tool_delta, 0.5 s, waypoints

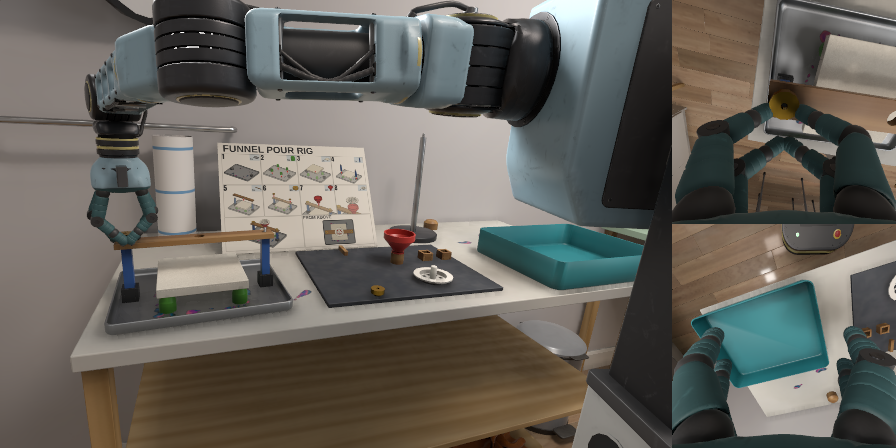R 573 49 847, 0 100 0, -100 0 -3, 112, tips 19 -66 131, 19 66 131, -19 66 131, -19 -66 131. L -342 206 615, 0 100 0, 85 0 52, 17, tips 18 17 129, 19 -17 130, -19 -5 127, -19 5 127. Base. Camera 338, 1 26 97, 100 -6 0

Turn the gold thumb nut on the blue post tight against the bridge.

R499501500500500500500 L504500500499500498523t501513501i500489500m500482503r500518504 B500500500
